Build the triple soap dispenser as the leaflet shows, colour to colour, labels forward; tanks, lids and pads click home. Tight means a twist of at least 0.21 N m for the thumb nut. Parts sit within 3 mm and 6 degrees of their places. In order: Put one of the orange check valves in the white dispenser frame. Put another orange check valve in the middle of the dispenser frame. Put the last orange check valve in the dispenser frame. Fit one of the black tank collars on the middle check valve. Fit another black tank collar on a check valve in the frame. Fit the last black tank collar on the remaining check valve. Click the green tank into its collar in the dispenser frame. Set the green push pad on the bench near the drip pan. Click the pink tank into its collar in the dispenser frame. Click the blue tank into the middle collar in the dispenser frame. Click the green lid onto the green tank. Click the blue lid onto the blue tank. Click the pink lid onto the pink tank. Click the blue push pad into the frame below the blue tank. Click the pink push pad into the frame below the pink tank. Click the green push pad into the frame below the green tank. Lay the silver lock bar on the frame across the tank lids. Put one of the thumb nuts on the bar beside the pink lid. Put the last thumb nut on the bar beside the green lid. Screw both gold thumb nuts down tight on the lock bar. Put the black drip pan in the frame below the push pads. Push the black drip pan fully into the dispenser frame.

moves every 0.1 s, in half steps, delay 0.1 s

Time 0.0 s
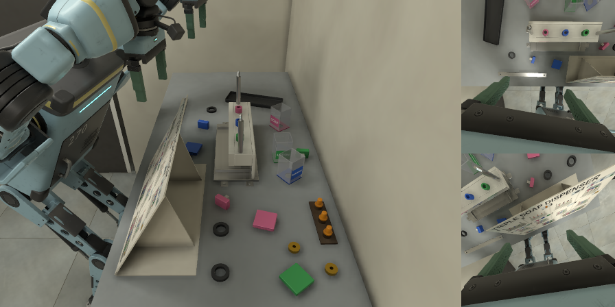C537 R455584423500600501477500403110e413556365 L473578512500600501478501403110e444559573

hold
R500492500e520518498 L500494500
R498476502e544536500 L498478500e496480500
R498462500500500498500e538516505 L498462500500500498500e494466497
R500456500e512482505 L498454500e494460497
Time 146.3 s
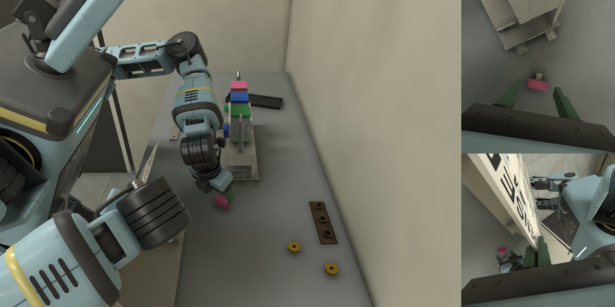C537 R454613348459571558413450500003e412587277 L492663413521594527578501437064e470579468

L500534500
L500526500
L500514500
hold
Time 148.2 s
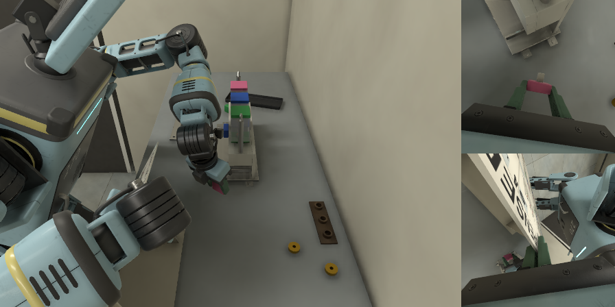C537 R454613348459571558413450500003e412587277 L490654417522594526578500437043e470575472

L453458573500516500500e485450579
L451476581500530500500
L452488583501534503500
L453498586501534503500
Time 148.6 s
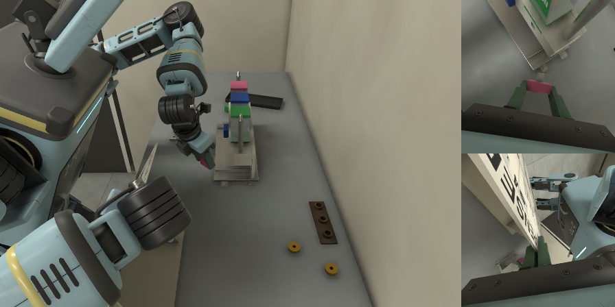C537 R455613348459571558413450500003e413587277 L479646433526594522567499425043e466565490

L460502590500536500500
L470502593500536500500e459494609
L482500595502534501500
L494500597502534501500
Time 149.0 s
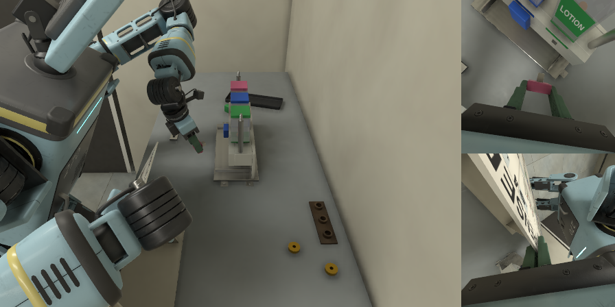C537 R455613348459571558413450500003e413587277 L472646454530594514544499410043e460563513

L507502597500534500500
L517504598500534500500e413556625
L527504597502534501500
L537504594502534501500e405560591
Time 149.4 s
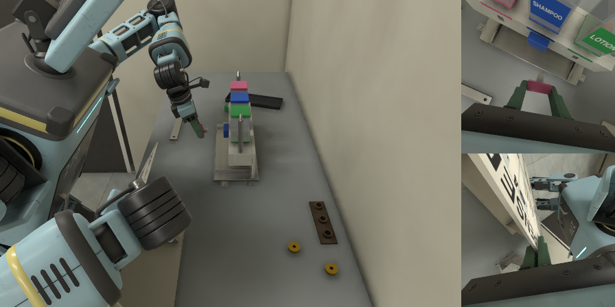C537 R455613348459571557413450499003e413587277 L474646474533594505519499402043e443570541

L540504591503528499500e411558572
L540508591503520499500
L539514586500512500500
L535520574
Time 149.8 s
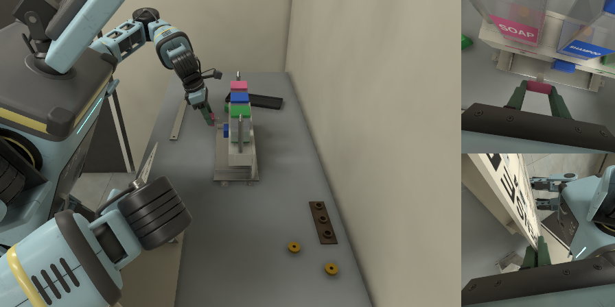C537 R454613348459571557413450500003e413587277 L483648494534594499500499400043e424583557

L526520548
L520516523
L512510508
hold
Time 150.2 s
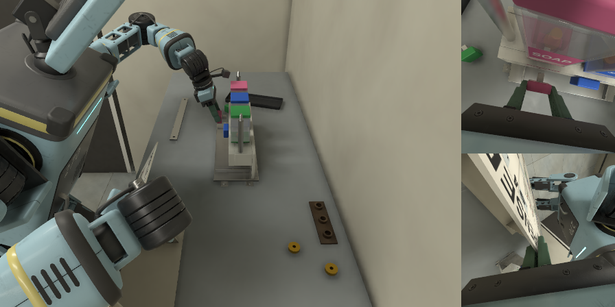C537 R455613348459571558413450500003e413587277 L488652503533594499499499400043e418587560

hold
hold
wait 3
L502500501502508492500
L504502501502514486500
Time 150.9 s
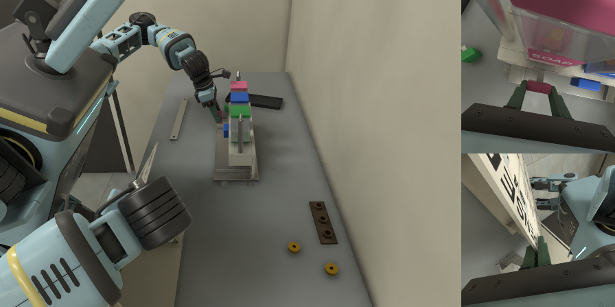C537 R455613348459571558413450500003e413587277 L489652503534594499498499400043e418587560

L503504503501516484500
L505502504499514485500
L506502502499508491500
L506502500
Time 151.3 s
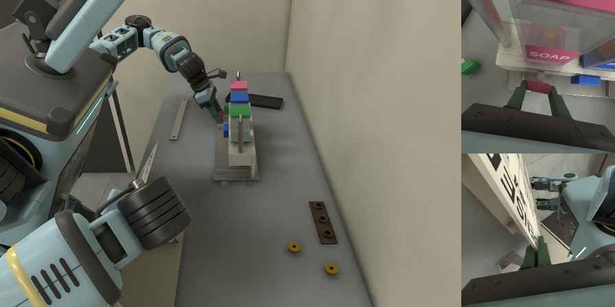C537 R454613348459571557413450500003e413587277 L490652504544590495488500401043e413590562

L506502502
L503504505
L503502503500494506500
L503498499500488513500
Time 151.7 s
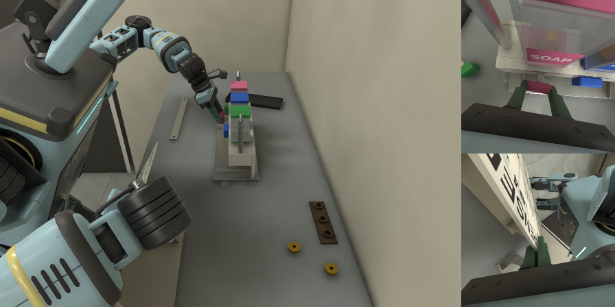C537 R455613348459571558413450500003e413587277 L491653504544590494487500401043e413590562

L506496496501484515500e537474485
L508494496501484515500
L505496497501490511500
L501498498499496504500
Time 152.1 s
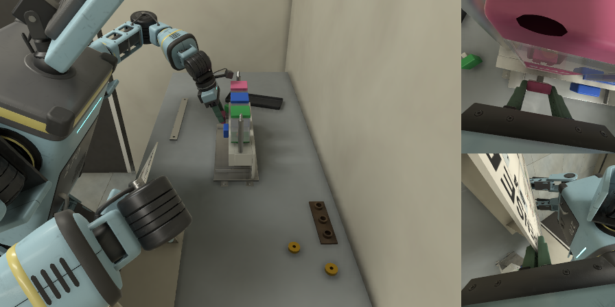C537 R455613348459571557413450500003e413587277 L492652503534594500498500400043e420586559

hold
L500500500
L504500499
L516500501501500498500
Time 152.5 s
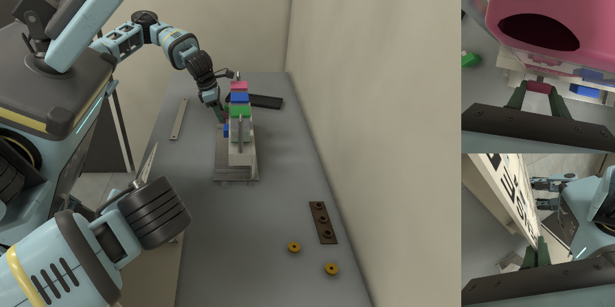C537 R454613348459571557413450499003e413587277 L492652503533594499499499400043e421585559

L527500500
L534500500499500496500
L538498500
R504500501 L540498500501500492500
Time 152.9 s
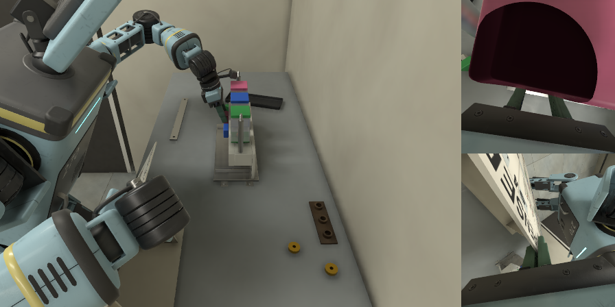C537 R454613348459571557413451499003e413587277 L494652503533595499499499400043e423585558

L535498501
L527500502500500494500
L516500503
L506500502501500496500
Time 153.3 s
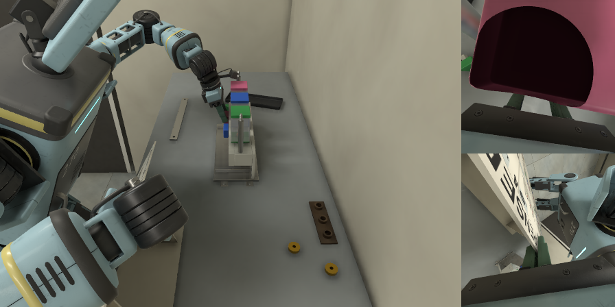C537 R454613348459571557413451499003e413587277 L494652503533595499499500400043e424585557

L498500499501500498500
L498500499
hold
hold
hold
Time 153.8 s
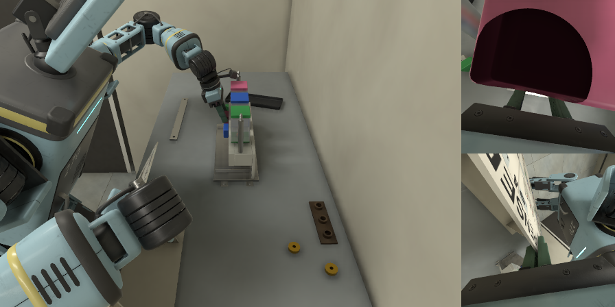C537 R455613348459571557413450500003e413587277 L494652503533594499499500400043e423586558

L500500500500500500514
hold
L502498501
hold
L500498500
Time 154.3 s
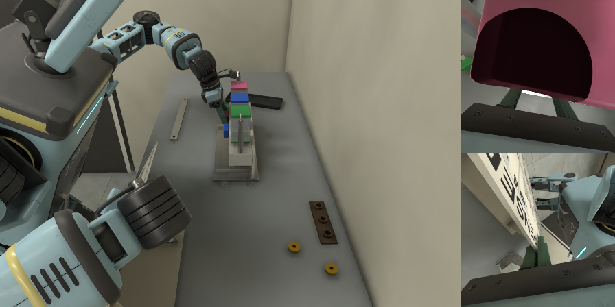C537 R454613348459571557413450500003e413587277 L494652503533594499499500400057e423585558

L500494500
L500480500
L496468505500498500500
L481466521500488500500
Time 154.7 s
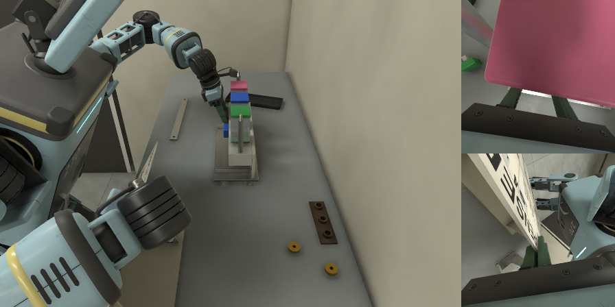C537 R455613348459571557413450500003e413587277 L495650503533594499499500400057e423585558

L461472542500476500507
L445488558500470500500
L438504568500468500500
L444514576500466500500
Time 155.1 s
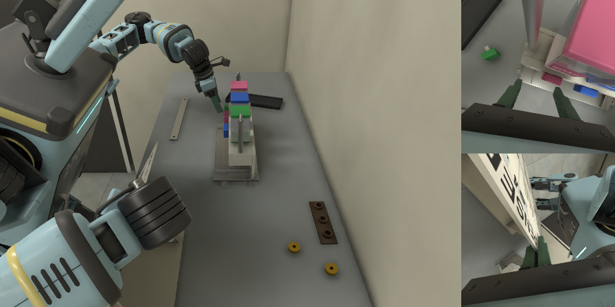C537 R455613348459571557413450500003e413587277 L487644512533594504514500401064e413588562

L459518581500466500500
L490522583502466501500
L522522583502466501500
L550520573500466500500
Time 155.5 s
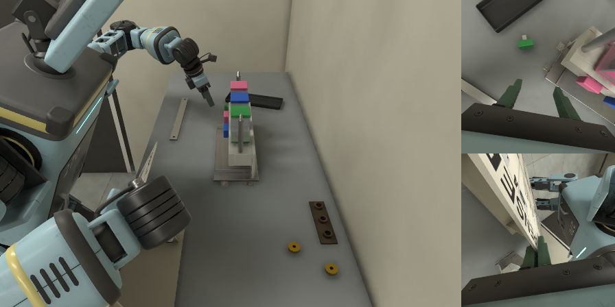C537 R454613348459571557413450499003e413587277 L479647527532594512536499407064e398595565

L566520563500468500500
L567522553500470500500
L559526544501472498500
L541528530501478498500
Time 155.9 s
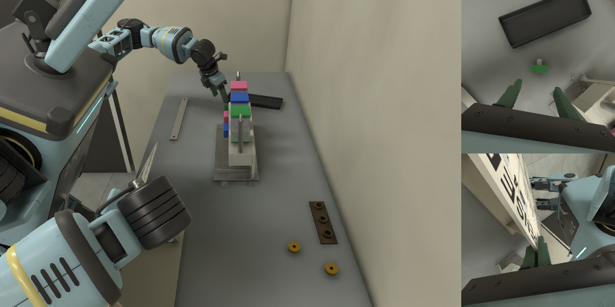C537 R454613348459571557413450500003e413587277 L492653544527594520561500421064e407593564

L522526516500486500500e530492493
L510514508500492500500e516494497
L504504501e504498499
Le499500502
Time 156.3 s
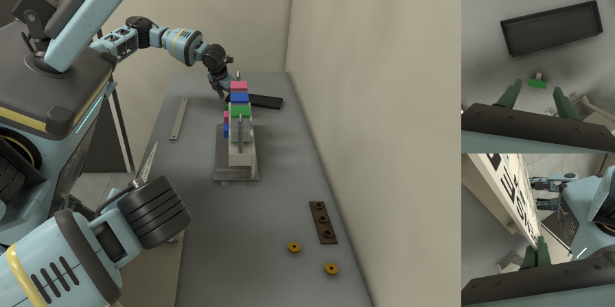C537 R455613348459571557413450499003e413586277 L498658548524594523570499429064e413591562

hold
hold
L500516500
L500532500
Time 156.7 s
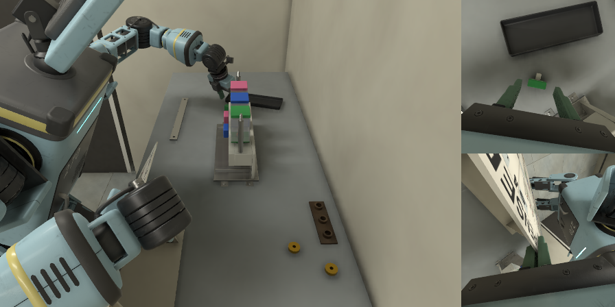C537 R454613348459571557413450499003e413587277 L498658548524594523570499429064e414591562

L500538500502500501500
L499538502
L498534499
L498526499
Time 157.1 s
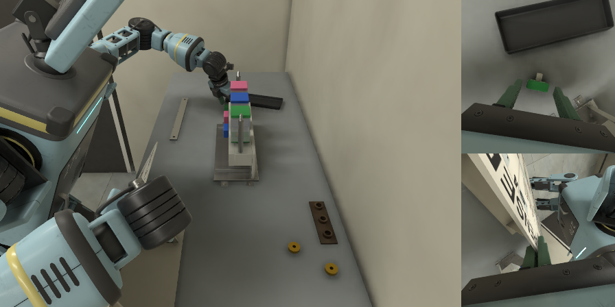C537 R454613348459571557413450499003e413587277 L498666548524594524571500429064e415593562

L500514500
hold
hold
L500498500501500498469
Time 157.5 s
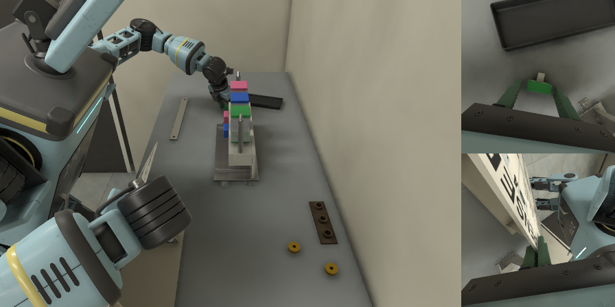C537 R454613348459571557413450499003e413587277 L498669548524594524571500429064e416593561

hold
L500500500
hold
hold
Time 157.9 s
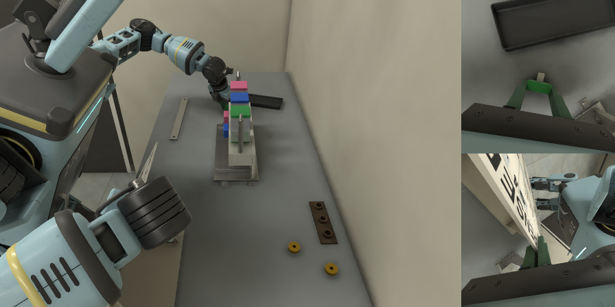C537 R454613348459571557413450499003e413587277 L498669548525594524571500429043e416593561

hold
L497484495500504500500
L492468487500506500500
L473464466499512502500
L458466442499518502500
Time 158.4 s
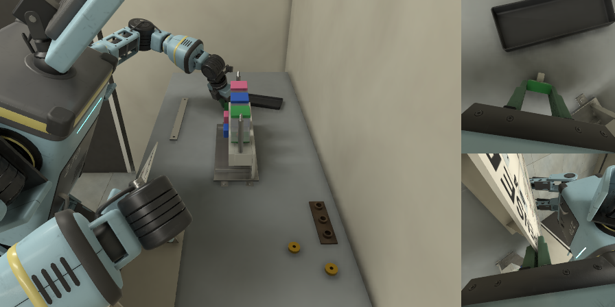C537 R455613348459571557413450499003e413587277 L497666547525594524569500427043e414593562

L448472426500520500500
L446478421500522500500
L444482419498522499500
L447484418498522499500e493496502
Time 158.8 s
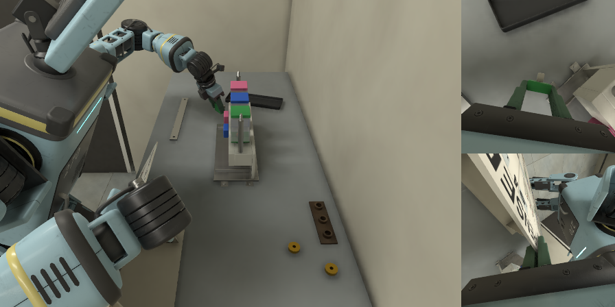C537 R454613348459571557413450499003e413587277 L486659532528594520557500418043e407594564

L455484412500522500500e513490498
L463484408499522502500e532486493
L475486403499522502500e550478487
L488482401500522500500e568466478
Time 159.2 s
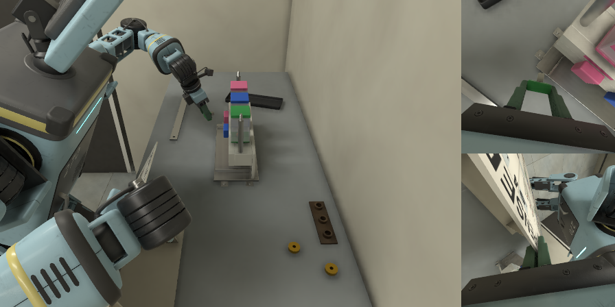C537 R454613348459571557413450500003e413587277 L475656513531594514542500409043e409592563

L500484401500522500500
L512484403500522500500
L521484402498522499500
L531484405498522499500e587466438
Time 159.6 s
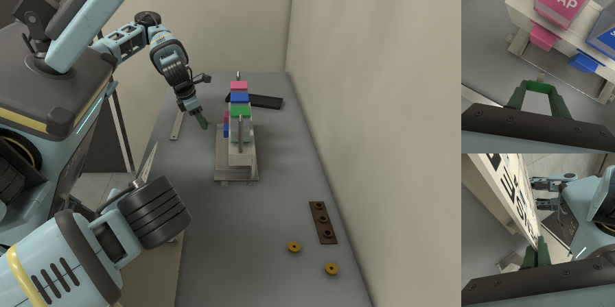C537 R454613348459571557413450499003e413587277 L475652491533594510526500404043e427585556

L535488406500522500500e585470433
L537490407500522500500e577478430
L535500412498522499500e563484434
L533506424498520499500
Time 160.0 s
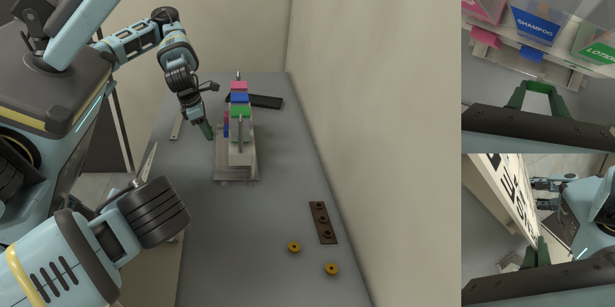C537 R454613348459571557413450499003e412586277 L482649470534594504510500401043e446579541

L526510452500514500500
L520512477
hold
L503502499500502500500
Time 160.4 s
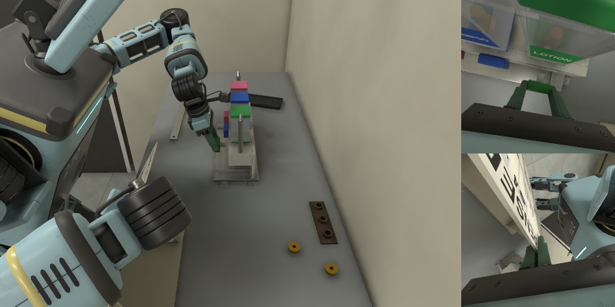C537 R454613348459571557413450499003e413587277 L488651459534594500500500400043e454578532

L500500500
hold
hold
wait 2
L501502503499506491500
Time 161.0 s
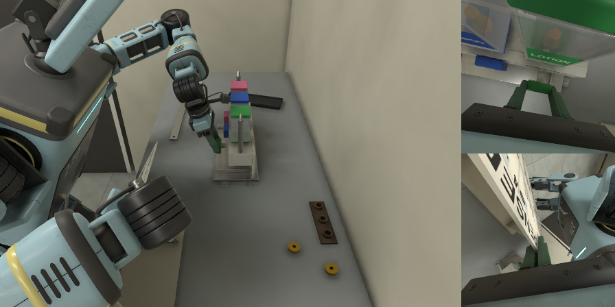C537 R454613348459571557413450499003e413587277 L488652459534594500499500400043e454579532

L505502504499514485500
L505502504499516485500
L505502504501514485500
L506502502
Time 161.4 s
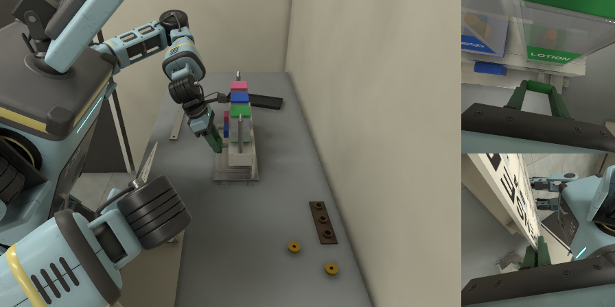C537 R454613348459571557413450499003e413587277 L489652459543590495489500401043e452580534

L506502500
L506504502500500500500
L503504505
L503500503501494504500
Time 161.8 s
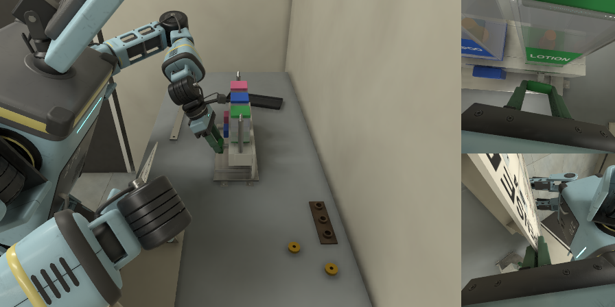C537 R454613348459571557413450500003e413587277 L490653460545589494487500401043e452581535

L503498499500488513500
L506496496499484516500
L506494494499484515500
L503496497501490509500
